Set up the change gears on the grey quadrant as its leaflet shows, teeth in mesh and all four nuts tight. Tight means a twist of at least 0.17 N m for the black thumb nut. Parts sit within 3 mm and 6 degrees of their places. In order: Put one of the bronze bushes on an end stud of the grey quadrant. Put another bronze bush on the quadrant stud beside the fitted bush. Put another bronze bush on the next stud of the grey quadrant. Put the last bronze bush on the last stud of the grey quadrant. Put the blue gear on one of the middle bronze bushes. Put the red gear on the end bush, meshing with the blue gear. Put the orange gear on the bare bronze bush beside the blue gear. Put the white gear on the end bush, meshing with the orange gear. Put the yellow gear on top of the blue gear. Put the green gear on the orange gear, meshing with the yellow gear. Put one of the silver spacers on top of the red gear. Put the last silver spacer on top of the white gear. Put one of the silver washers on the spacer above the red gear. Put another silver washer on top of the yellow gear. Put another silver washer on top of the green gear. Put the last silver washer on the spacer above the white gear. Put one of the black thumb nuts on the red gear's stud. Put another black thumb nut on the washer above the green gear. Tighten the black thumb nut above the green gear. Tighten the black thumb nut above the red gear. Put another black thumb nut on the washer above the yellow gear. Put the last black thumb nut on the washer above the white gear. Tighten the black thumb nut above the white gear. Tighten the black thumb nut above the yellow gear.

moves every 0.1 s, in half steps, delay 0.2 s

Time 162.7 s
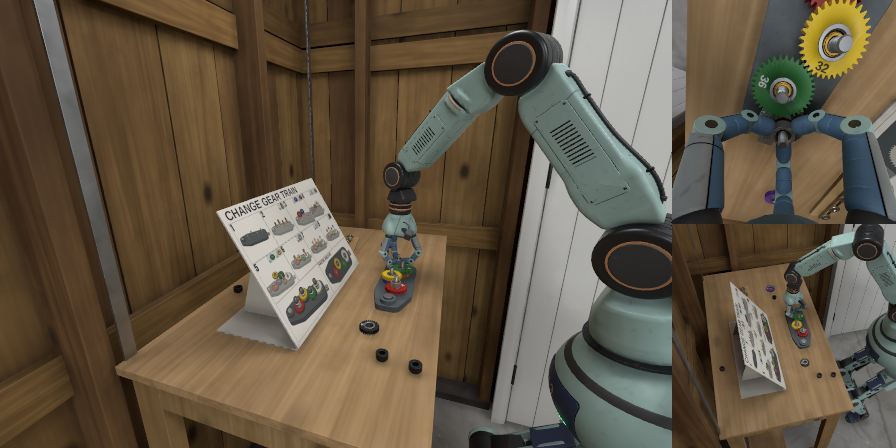C517 R541592459500600500411500545020t500482631i515508632m485508632e581473407

R500504500
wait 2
Rt500504498i495497498
R500502500t500501499i498499499m502499499
Rt500499500i501500500m499500500
Rt500497500i503502500m497502500
Rt500497500
hold
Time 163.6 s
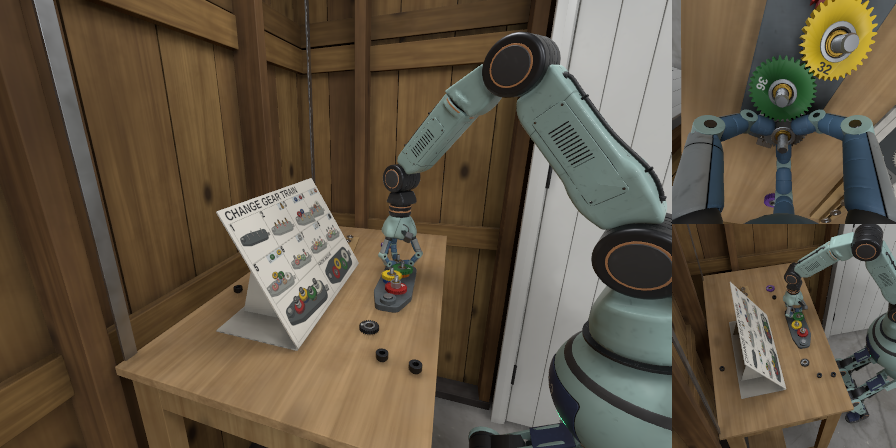C517 R541593460500600500411500545022t500480631i516508632m484509632e581474407

hold
Ri501501500m499501500
hold
R500498500
R500494500
R500480500t500500501i501500501m499500501
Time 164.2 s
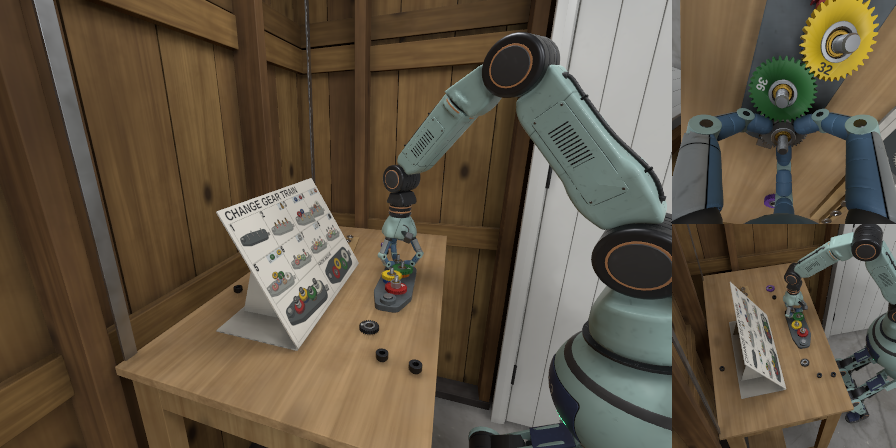C517 R541594459500600500411500545027t500478631i518510631m482511631e581474407

R499464503500504500500t500499501i501501501m499501501
R491448515500516500500t500499501
R480442532497528499500t500499501i501501501m499501501
R467456555497532499500
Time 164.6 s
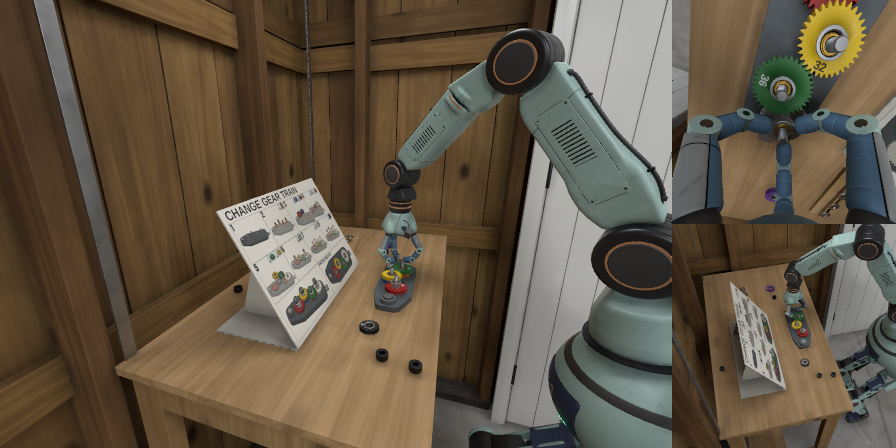C517 R541588460500600501412500547029t500477632i519511632m481511632e583472405

R456476576500534500500
R450492585500534500500
R449500586500534500500
R449504586500534500500
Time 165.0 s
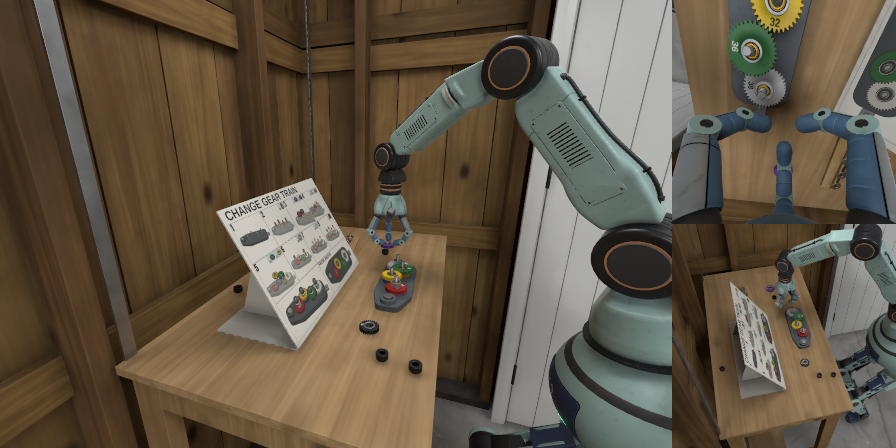C517 R534580471500600500424500565030t500477632i520511633m480512633e581475410

R449504583503534501500
R451504579503532501500
R455504574501532502500
R465504561501534502500
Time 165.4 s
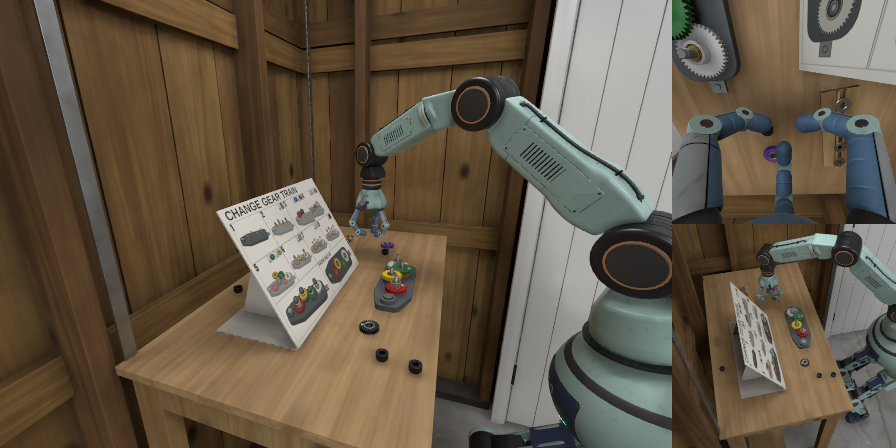C517 R522580491501600499445501584030t500476632i520511633m480512633e571494427

R475502542501532502500
R487500520501520502500
hold
hold
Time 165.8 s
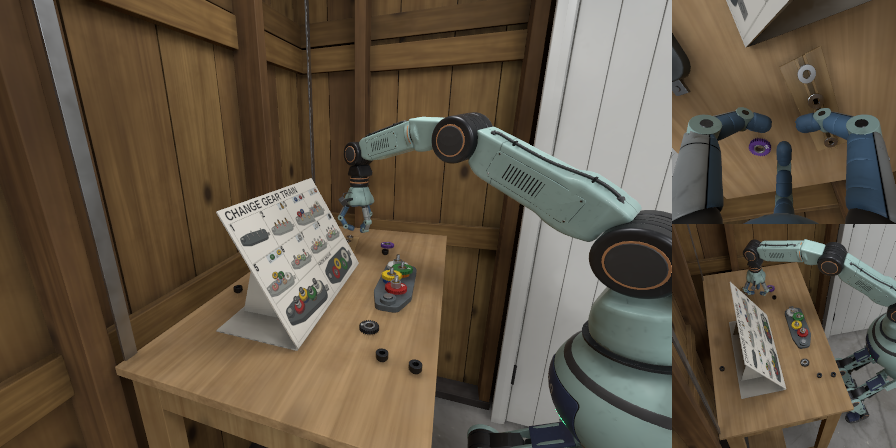C517 R516581503500600499466501594030t500476632i520511633m480512633e568507434

hold
hold
B502496500
B507489500
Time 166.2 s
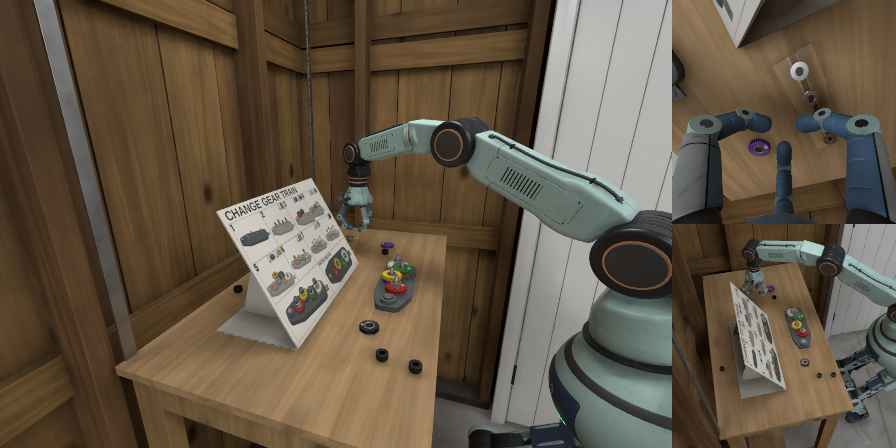C517 R515581503500600499468500595030t500476632i520511633m480512633e568507434

B512481500
R499504506 B515474500
B518470500
B519469500
